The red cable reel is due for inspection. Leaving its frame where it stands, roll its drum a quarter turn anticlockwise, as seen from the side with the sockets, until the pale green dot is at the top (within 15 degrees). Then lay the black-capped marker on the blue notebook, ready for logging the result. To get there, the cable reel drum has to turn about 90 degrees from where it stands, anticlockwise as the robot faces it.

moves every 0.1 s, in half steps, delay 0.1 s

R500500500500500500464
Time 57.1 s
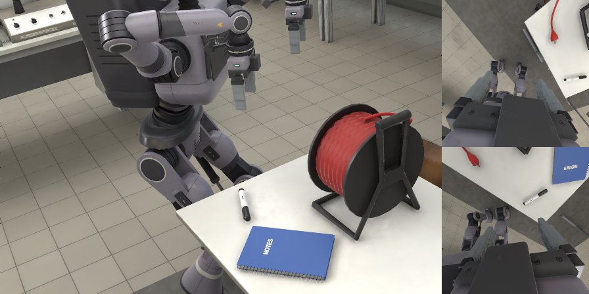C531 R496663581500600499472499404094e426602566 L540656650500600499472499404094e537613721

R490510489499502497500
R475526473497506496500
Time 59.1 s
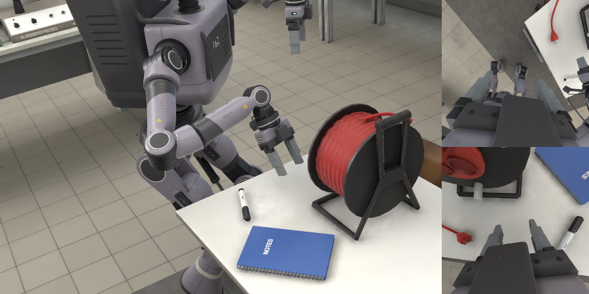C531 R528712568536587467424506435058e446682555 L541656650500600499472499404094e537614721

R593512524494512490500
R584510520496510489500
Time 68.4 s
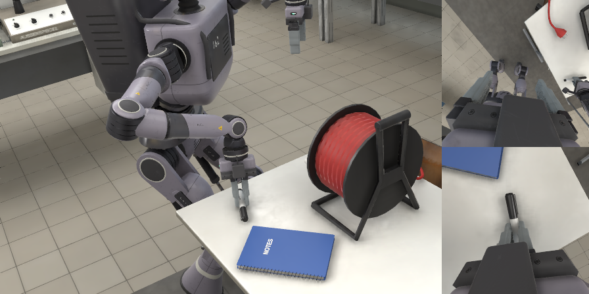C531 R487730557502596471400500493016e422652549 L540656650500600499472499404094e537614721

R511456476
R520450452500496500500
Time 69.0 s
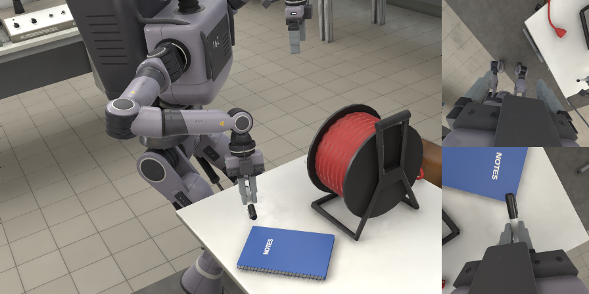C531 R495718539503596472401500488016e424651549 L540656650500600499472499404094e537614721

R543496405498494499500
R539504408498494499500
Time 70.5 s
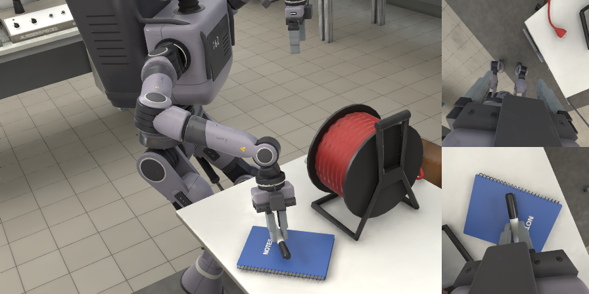C531 R509724508505596472402500481016e442649547 L541656650500600499472499404094e537614721

R501512498
hold
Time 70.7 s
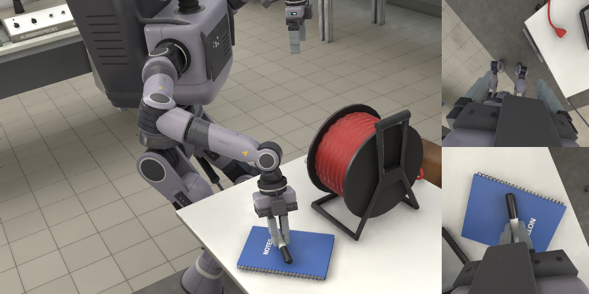C531 R509726508505596472402500481016e443649547 L540656650500600499472499404094e537614721

hold
hold
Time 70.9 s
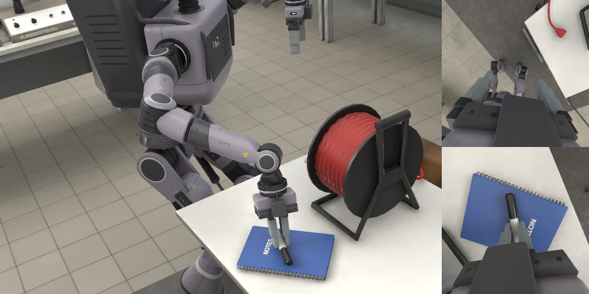C531 R509726508505596472402500481016e443649547 L541656650500600499472499404094e537614721

hold
hold
R502500501
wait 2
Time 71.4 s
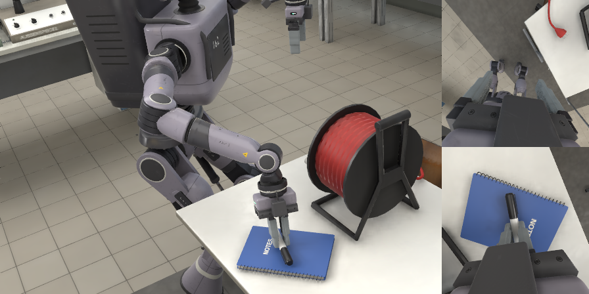C531 R509726508505596472402500481016e443649547 L541656650500600499472499404094e537614721

hold
R499500502499500502522
hold
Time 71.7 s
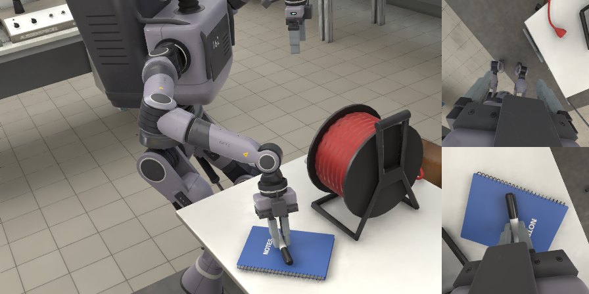C531 R509726508505596472402499481016e443649547 L540656650500600499472499404094e537614721

hold
hold
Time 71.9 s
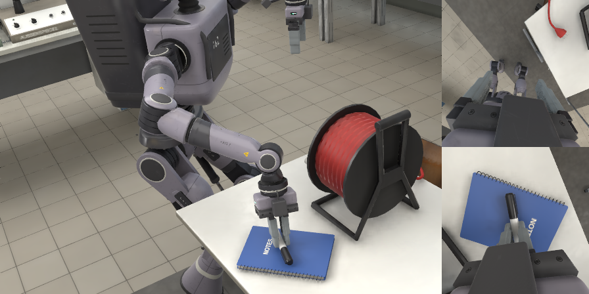C531 R509726508505596471402499481016e443649547 L540656650500600499472499404094e537614721

hold
hold
hold
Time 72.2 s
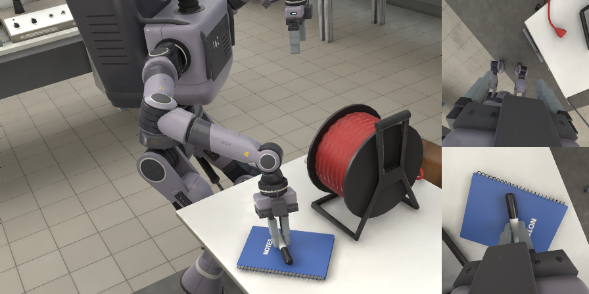C531 R509726508505596471402499481036e443649547 L541656650500600499472499404094e537614721

hold
R500486500
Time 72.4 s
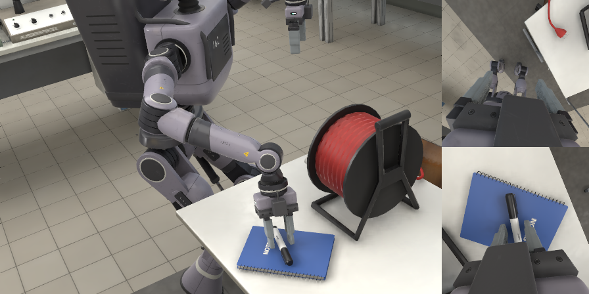C531 R509726508505596471402499481038e443649547 L540656650500600499472499404094e537614721

R498466504498500499500
R495444511498500499540
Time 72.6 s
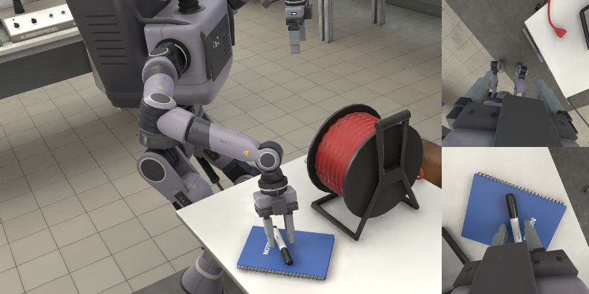C531 R509723508505596471402499481038e441649547 L541656650500600499472499404094e537614721

R492428523500500500540
R487422532500500500526
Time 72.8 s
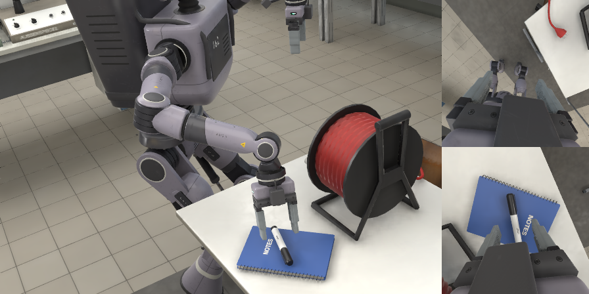C531 R508715510505595471402500481078e438648547 L541656650500600499472499404094e537614721

R485426537
R487436538
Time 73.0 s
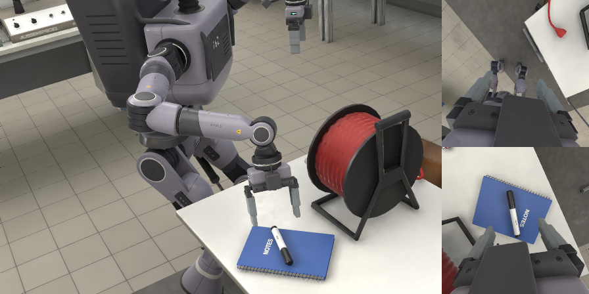C531 R506707514505595470402500481094e434647547 L540656650500600499472499404094e537614721

R488448534
R492466523
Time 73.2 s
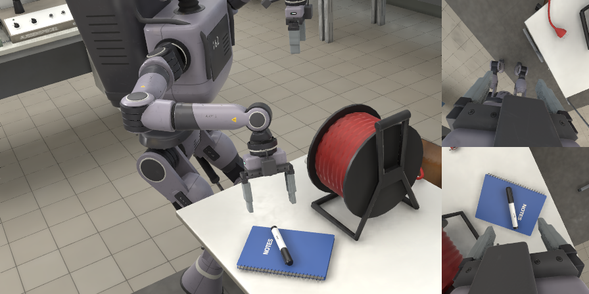C531 R505701518506595470402500481094e431647548 L541656650500600499472499404094e537614721

R495486511
hold
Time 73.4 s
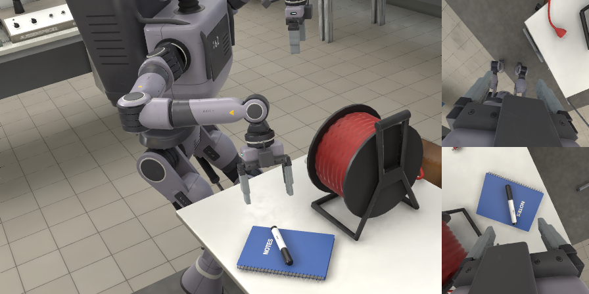C531 R504699520505595470402499481094e431647548 L540656650500600499472499404094e537614721

hold
hold
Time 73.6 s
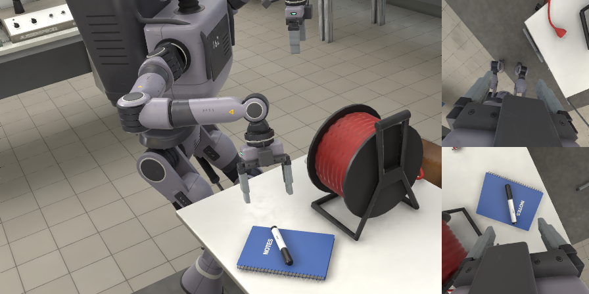C531 R504699520505595470402499481094e431647548 L540656650500600499472499404094e537614721

hold
hold
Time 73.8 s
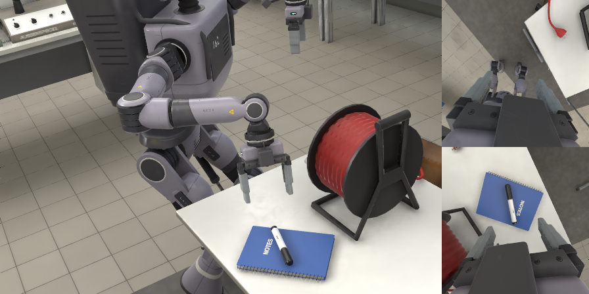C531 R504699520505595470402499481094e431647548 L540656650500600499472499404094e537614721

hold
hold
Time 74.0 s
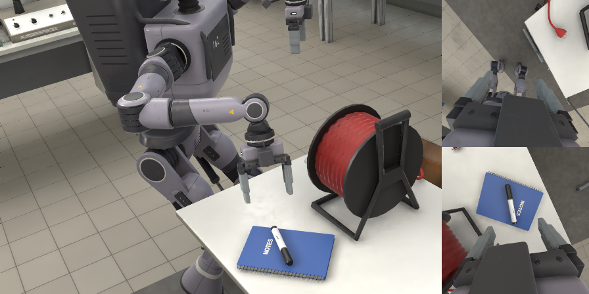C531 R504699520505595470402499481094e431647548 L540656650500600499472499404094e537614721

hold
hold
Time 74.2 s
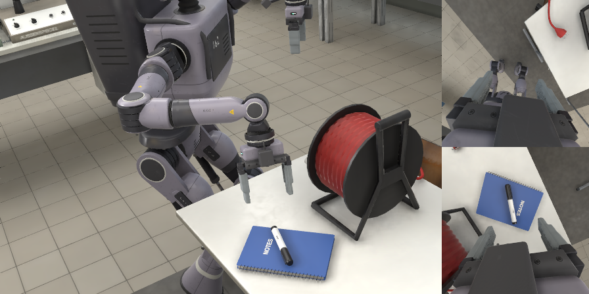C531 R504699520505595470402499481094e431647548 L540656650500600499472499404094e537614721

done
